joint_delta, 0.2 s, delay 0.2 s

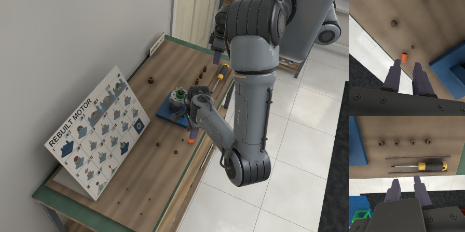R joints -37 11 -13 129 17 -92 -9, 212 -218 175, -1 0 -100, 16 -99 0, 30. L joints -22 26 -40 111 -14 -77 -78, 170 120 74, 0 0 -100, 67 -75 0, 26. Torso joints 651. Base. Camera -37 849 1087, 23 -59 -78, -90 -44 6

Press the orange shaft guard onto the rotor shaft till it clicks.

R500501499500500500501500 L496510495490515519492500 B500500500
